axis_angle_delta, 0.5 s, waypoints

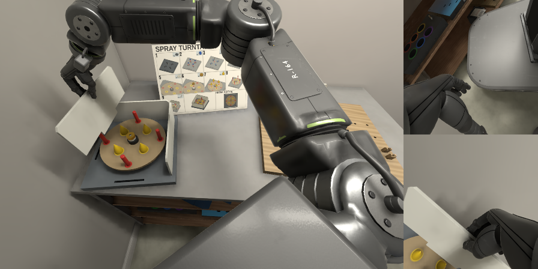R 579 30 1097, 1 1 -100, 61 79 1, 0, tips 12 33 103, 20 46 105, 5 46 105, -9 36 47, -19 36 42. L 110 258 432, -30 35 -89, -57 68 46, 81, tips 13 10 103, 18 -89 104, 3 -90 105, -11 -90 102, -24 -88 86. Base. Head -32 52. Camera 117 -39 1375, 52 -33 -79, -53 -85 0

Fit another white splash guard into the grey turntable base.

right position: 3.0 8.3 -8.3; rotation: 0.07 -0.02 1.00 9.2; thumb: 0.6 3.5 -2.3; index: -0.4 -1.9 -1.0; middle: -0.1 -1.7 -1.1; ring: 0.0 0.0 0.0; little: 0.0 0.0 0.0
left position: 0.0 0.0 0.0
base: 0.0 0.0 0.0
